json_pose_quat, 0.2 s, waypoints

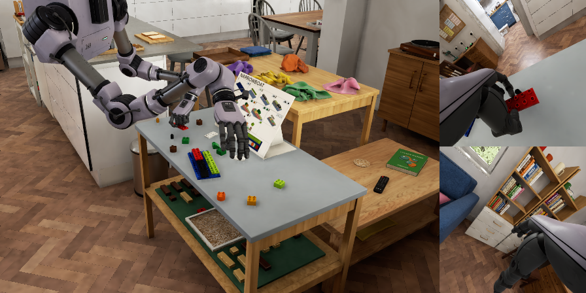R 663 -347 341, 5 -29 -96, 52 -81 27, 96, tips 15 -12 123, 26 105 124, 5 106 125, -16 106 122, -40 102 103. L 260 364 49, 1 0 -100, 48 88 1, 15, tips 15 -25 108, 23 -66 109, 5 -44 65, -12 -42 58, -28 -39 52. Base. Camera 841 -1327 869, -20 87 -46, 97 23 1
{"right": {"position": [0.663, -0.347, 0.341], "rotation": [0.146, 0.951, 0.270, -0.013], "gripper": 0.096, "thumb": [0.015, -0.012, 0.123], "index": [0.026, 0.105, 0.124], "middle": [0.005, 0.106, 0.125], "ring": [-0.016, 0.106, 0.122], "little": [-0.040, 0.102, 0.103]}, "left": {"position": [0.260, 0.364, 0.049], "rotation": [0.003, 0.249, 0.968, 0.002], "gripper": 0.015, "thumb": [0.015, -0.025, 0.108], "index": [0.023, -0.066, 0.109], "middle": [0.005, -0.044, 0.065], "ring": [-0.012, -0.042, 0.058], "little": [-0.028, -0.039, 0.052]}, "base": [0.000, 0.000, 0.000]}

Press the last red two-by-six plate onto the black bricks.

{"right": {"position": [0.663, -0.347, 0.340], "rotation": [0.144, 0.951, 0.274, -0.013]}, "left": {"rotation": [0.004, 0.250, 0.968, 0.002], "gripper": 0.000, "thumb": [0.016, -0.029, 0.107], "index": [0.023, -0.061, 0.107], "middle": [0.005, -0.044, 0.066], "ring": [-0.011, -0.041, 0.059], "little": [-0.027, -0.039, 0.052]}, "base": [0.001, -0.001, -0.003]}
